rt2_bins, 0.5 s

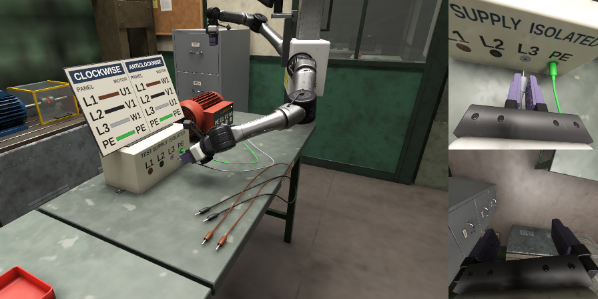R 541 -304 1253, 0 0 -100, 0 100 0, 94. L 485 728 936, 79 -28 -54, -34 -94 0, 13. Camera 238 1609 1374, 11 -90 -41, -99 -12 0

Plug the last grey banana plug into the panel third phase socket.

0 128 128 128 128 128 128 0 140 124 129 128 128 126 255
